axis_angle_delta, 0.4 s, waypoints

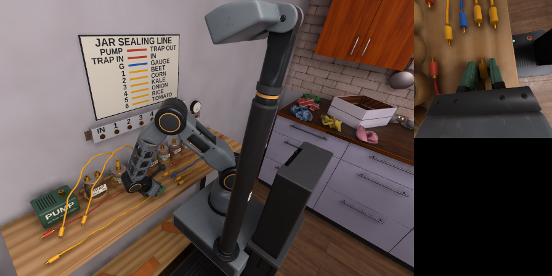R 357 117 22, 0 -71 -71, -100 0 0, 26. Base. Camera -214 551 757, 51 -68 -53, -76 -65 10

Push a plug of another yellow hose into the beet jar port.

position: 0.0 -0.1 -0.1; rotation: -0.04 -1.00 0.07 0.2; gripper: 0.0
base: 0.0 0.0 0.0
